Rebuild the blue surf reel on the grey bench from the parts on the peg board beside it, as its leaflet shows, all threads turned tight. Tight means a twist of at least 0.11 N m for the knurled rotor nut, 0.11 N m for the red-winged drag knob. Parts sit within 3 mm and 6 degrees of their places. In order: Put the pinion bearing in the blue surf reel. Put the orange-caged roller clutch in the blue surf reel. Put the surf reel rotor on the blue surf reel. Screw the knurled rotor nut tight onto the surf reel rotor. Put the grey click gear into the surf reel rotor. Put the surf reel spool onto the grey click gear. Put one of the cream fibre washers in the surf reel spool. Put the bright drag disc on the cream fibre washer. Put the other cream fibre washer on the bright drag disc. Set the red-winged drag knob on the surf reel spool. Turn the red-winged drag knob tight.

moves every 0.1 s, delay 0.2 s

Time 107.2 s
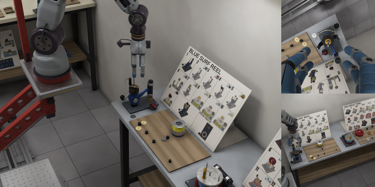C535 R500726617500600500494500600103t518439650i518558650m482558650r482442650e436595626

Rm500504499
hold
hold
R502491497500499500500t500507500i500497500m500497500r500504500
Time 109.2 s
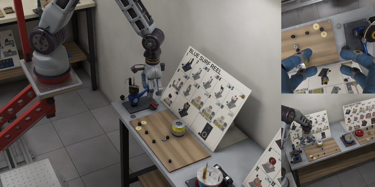C535 R516741589500600500471500596048t518463639i518527631m482530631r482472631e459609609

R512517478500495500500t500507498m500497500
R513517478500495500500t500506500
R512517478499495499500t500495503i500497499m500497499r500503499
R512517478499495499500t500503500i500500499m500499500r500501500
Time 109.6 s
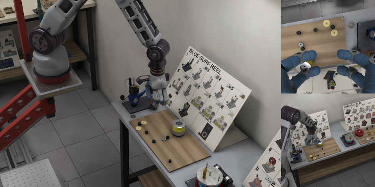C535 R521748580499600501464499593034t518473631i518523631m482524631r482476631e466615603

R512517479500495500500
R513517478500495500500i500501500r500499500
R512518478500495500500
R512517479500495499500
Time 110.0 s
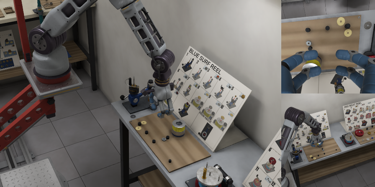C535 R526755571500600501458499591030t518476631i518523630m482523631r482478631e471623597

R512518479500495499500
R510521481499496499500
R508524485499497500500
R506523491500498500500
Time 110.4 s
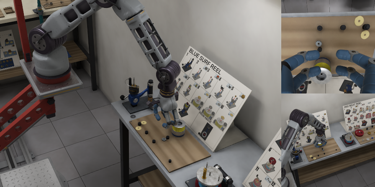C535 R531762562500600501452499588029t518477631i518523630m482523631r482477630e476631591

R503520495
R501512498
hold
hold
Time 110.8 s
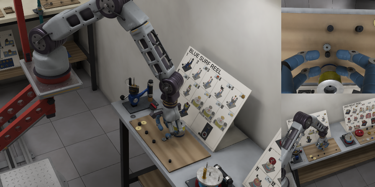C535 R533771559500600501449499586029t518477631i518523630m482523631r482477630e479637588

hold
R500509500
R500517500
R500520500
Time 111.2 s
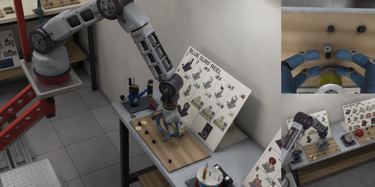C535 R533772559500600501450500586029t518477631i518523630m482523631r482477630e480638588

R500514500
R500508500
R500503500
hold
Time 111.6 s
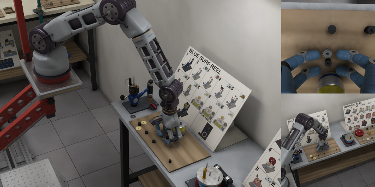C535 R533778559500600501450499586029t518477631i518523630m482523631r482477630e482642586

hold
Rt500503500i500497500m500496500r500503500
Rt500504500i500495500m500495500r500505500
Rt500504500m500495500
Rt500503500i500495500m500495500r500505500
Ri500496500m500495500r500505500
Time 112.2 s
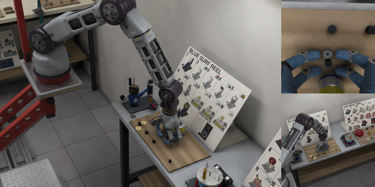C535 R533778559500600501450500586023t518480630i518520630m482519631r482480630e482642586

Rt500502500i500496500m500495500r500505500
Rt500503500i500495500m500495500r500505500
R500501500t500501500i500500501m500495500r500505500
Rt500499500i500501500m500495500r500505500
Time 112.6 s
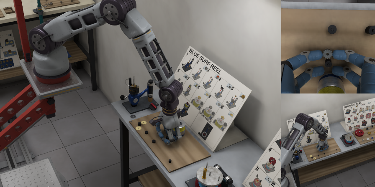C535 R533778559500600501450500586017t518483630i518516630m482514631r482485630e482642586

Rt500498500m500495500r500505500
Rm500495500r500505500
Rm500496500r500505500
Rt500503500i500498499m500499499r500501499
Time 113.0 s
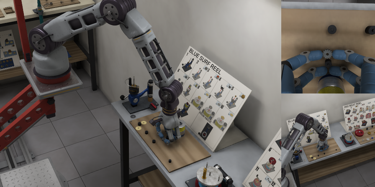C535 R533778559500600501450500586017t518482630i518516630m482508630r482491630e482642586

Rt500506499i500494498m500495497r500504497
Rt500507498i500492497m500494496r500506496
Rt500504499i500494498m500495498r500504498
Rr500504498
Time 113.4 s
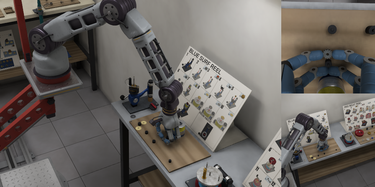C535 R533778559500600501450500586015t518484630i518515630m482506630r482493630e482642586

Rm500496498
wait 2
R498490503
R496479508499501500500
R489469521499504500500
R483468532500506500500t500506497i500492497m500494497r500506497
R478467539500507500500m500493497r500507497
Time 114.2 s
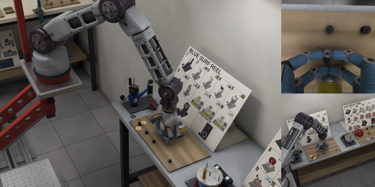C535 R532773561500600500450500587014t518484631i518514630m482506630r482494630e479635590

R477468541500508500500t500507497i500491496m500492496r500508496
R477468542500508500500t500507496i500489494m500491495r500509495
R477468541501508500500
R477468540501508501500
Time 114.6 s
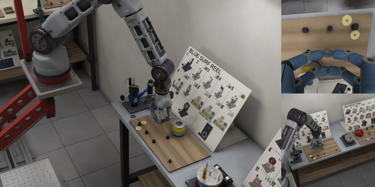C535 R523760577501600499460501592013t518485631i518515631m482505630r482494630e470620601

R477468540500508501500
R477468541500508501500
R477468541500508500500
R477468540501507500500
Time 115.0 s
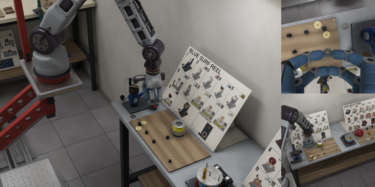C535 R514747593501600499470501596013t518485631i518515631m482505630r482494630e459608613

R478469540501507500500
R478475538501507501500
R480483535500507501500
R487498523
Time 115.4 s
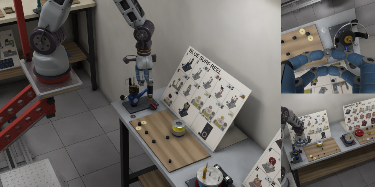C535 R506736608501600499479501598013t518485631i518515631m482505630r482494630e448600621

R494509511500502500500
R499511503
hold
R501501500501500500500
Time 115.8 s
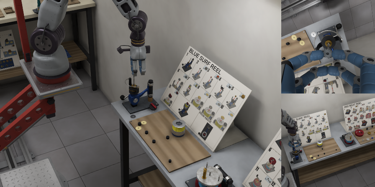C535 R500733618501600499486501599013t518485631i518515631m482505630r482494630e442597626

hold
hold
hold
R500501500
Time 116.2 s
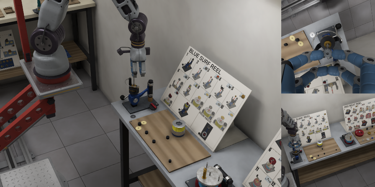C535 R500735618500600500486500599013t518485631i518515631m482505630r482494630e443598626

R500503500
R500505499
R500506499
R499507500
R499507501
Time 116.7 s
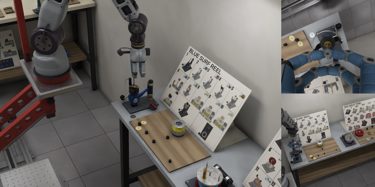C535 R501736618501600500486500599013t518485631i518515631m482505630r482494630e445598625

R500507500
R500506500
R500506500
R500506500
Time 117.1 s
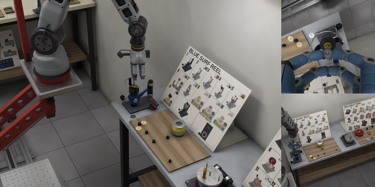C535 R500739618500600500486500599013t518485631i518515631m482505630r482494630e447599625

R500506500
R500506500
R500506500
R500506500
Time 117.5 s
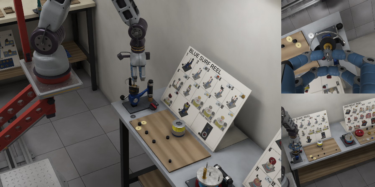C535 R500741618500600500486500599013t518485631i518515631m482505630r482494630e449600625

R499506500
R499506500
R500506500i500490495
R500506500
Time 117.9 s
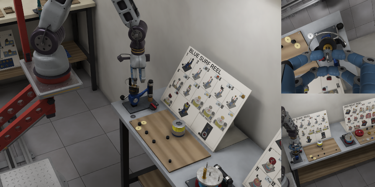C535 R500744618501600500486500599014t518485631i518515631m482505630r482494630e451601625

R500506500
R499506500
R500505500
hold
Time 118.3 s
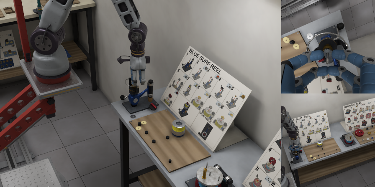C535 R500746618500600500486500599014t518485631i518515631m482505630r482494630e453602624

R500500500
hold
hold
hold
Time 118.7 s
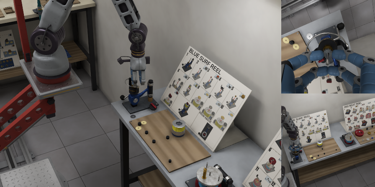C535 R501746618500600500486500599014t518485630i518515631m482505630r482494630e453602624

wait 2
Rt500504498i500493497m500495497r500505497
Rt500501500i500499500m500499500r500501500
R500500500t500499500i500501500m500501500r500499500
hold
Rt500498500i500502500m500501500r500499500
Rt500498500i500502500
R500499500t500496500i500504500m500505500r500495500
